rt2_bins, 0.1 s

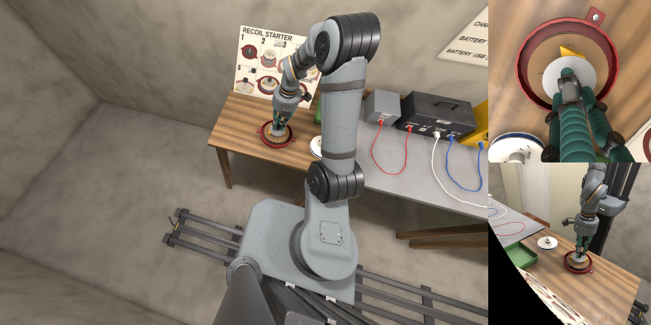R 530 185 878, 0 0 -100, 34 94 0, 26. Base. Camera -1 187 1561, 41 12 -90, 29 -96 0

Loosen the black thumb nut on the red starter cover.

0 128 128 128 128 128 141 182 128 128 128
